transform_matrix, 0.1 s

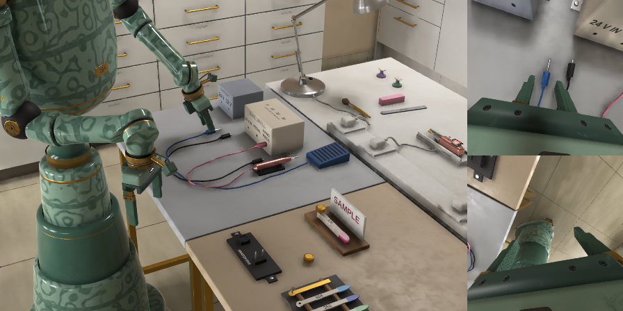R 357 -204 159, 0 0 -100, 0 -100 0, 110. L 235 436 39, 22 26 -94, 76 -64 0, 40. Base. Camera 1019 -1300 1044, -32 80 -51, 93 37 -1
right matrix: 1.000 0.000 0.000 0.357 0.000 -1.000 0.000 -0.204 0.000 0.000 -1.000 0.159; gripper: 0.110
left matrix: 0.607 0.765 0.218 0.235 0.720 -0.645 0.256 0.436 0.336 0.002 -0.942 0.039; gripper: 0.040
base: 0.000 0.000 0.000

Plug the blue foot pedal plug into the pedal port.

right matrix: 1.000 0.000 0.000 0.357 0.000 -1.000 0.000 -0.205 0.000 0.000 -1.000 0.159
left matrix: 0.610 0.761 0.219 0.237 0.714 -0.648 0.263 0.438 0.343 -0.004 -0.940 0.023
